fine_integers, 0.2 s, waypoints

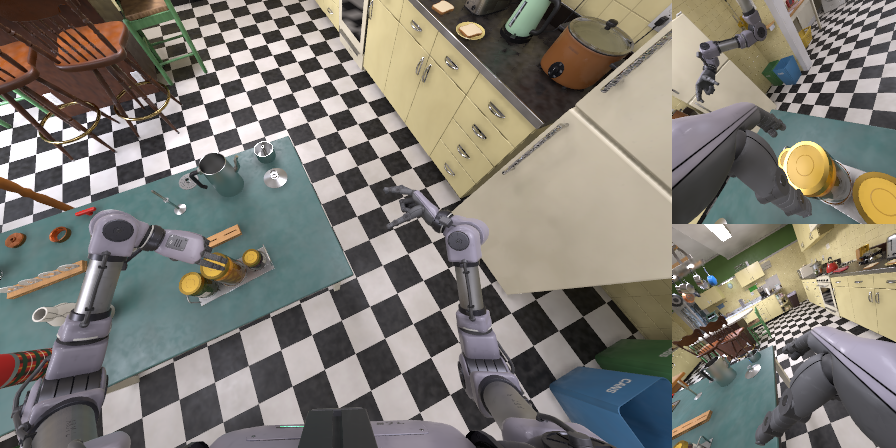R 505 -172 276, 6 88 -47, 100 -7 0, 96, tips 15 -12 123, 26 106 124, 5 107 125, -11 40 66, -27 38 59. L 370 385 230, 1 0 -100, 23 97 1, 96, tips 15 9 123, 26 -105 125, 5 -105 125, -11 -41 62, -27 -38 56. Base. Camera 216 -2 888, 37 -1 -93, -3 -100 0
50474,-17241,27551,-16242,-15180,-9695,9600,1497,-1209,12304,2593,10557,12439,500,10664,12506,-1133,4045,6621,-2703,3754,5941,37030,38477,22989,3659,31091,68,9600,1527,940,12323,2586,-10482,12461,500,-10455,12538,-1147,-4084,6157,-2718,-3789,5558,0,0,0

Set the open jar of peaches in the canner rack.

50482,-17236,27562,-16248,-15180,-9695,9600,1512,-1144,12273,2623,10576,12453,500,10675,12505,-1155,4043,6547,-2724,3722,5874,37025,38470,26089,3667,31113,-7,9600,1527,940,12423,2586,-10282,12561,500,-10370,12543,-1162,-3990,6500,-2718,-3789,5858,-14,-10,-1
